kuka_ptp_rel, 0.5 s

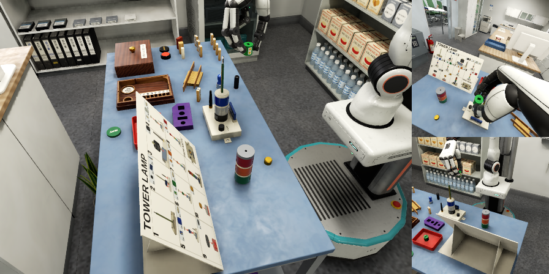R joints 24 -7 98 12 74 -46, 567 -62 330, 0 34 -94, 100 -2 -1, 20, tips 22 46 176, 33 87 178, 9 88 178, -14 61 79, -31 60 72. Torso joints 355. Base. Camera 862 634 710, -16 -68 -71, -97 24 -2

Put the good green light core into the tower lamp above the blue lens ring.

PTP_REL {A1 3.74, A2 10.70, A3 -10.84, A4 -0.41, A5 -0.73, A6 1.41}
GRIP(5.4)
